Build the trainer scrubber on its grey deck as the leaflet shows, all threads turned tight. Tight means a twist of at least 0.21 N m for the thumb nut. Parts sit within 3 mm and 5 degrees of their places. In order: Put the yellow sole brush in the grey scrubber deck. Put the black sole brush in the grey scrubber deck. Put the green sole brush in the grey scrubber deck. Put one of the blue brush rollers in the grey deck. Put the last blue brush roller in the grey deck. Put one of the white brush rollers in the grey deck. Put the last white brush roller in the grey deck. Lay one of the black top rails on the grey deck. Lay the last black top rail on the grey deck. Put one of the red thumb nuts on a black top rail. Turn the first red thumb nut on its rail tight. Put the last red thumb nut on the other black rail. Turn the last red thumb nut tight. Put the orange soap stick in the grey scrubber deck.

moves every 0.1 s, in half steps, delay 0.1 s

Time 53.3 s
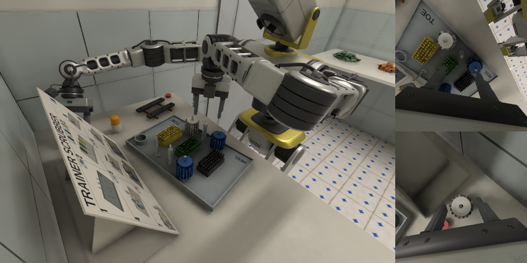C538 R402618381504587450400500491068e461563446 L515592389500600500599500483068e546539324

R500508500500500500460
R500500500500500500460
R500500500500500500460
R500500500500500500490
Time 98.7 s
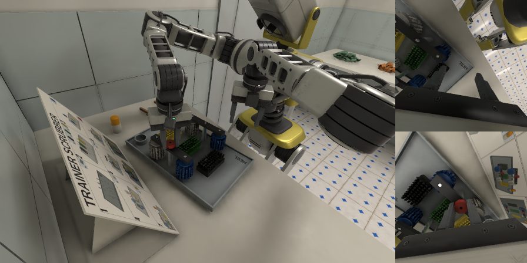C538 R487604361500600500403500478027e469536430 L544592380500600500599500483068e562537310

R498500499500618500500
R498500499500618500500
R498500499500618500500e510478498
R498500499500618500500
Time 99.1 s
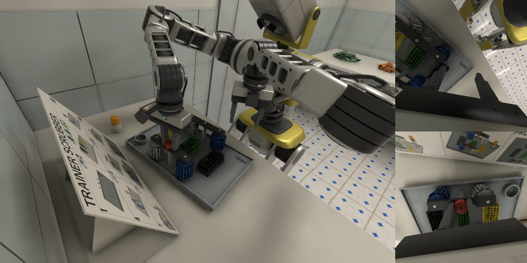C538 R487604361500600500422500562027e470532429 L544592380500600500599500483068e562537310

R498500499500618500500
R498500499500618500500
R498500499500616500500e516474494
R498500499500616500500
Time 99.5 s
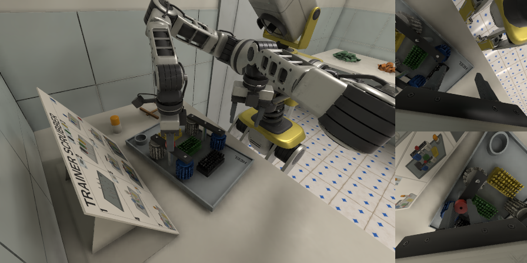C538 R487604361500600500500500600027e473527429 L544592380500600500599500483068e562537310

R498500499500618500500
R498500499500610500500
R498500499500568500500
R498500499500524500500
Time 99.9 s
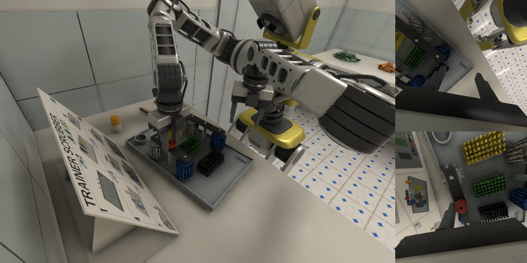C538 R487604361500600500577500564027e476522427 L544592380500600500599500483068e562537310

hold
hold
R498500499500450500511
R498500499500402500500
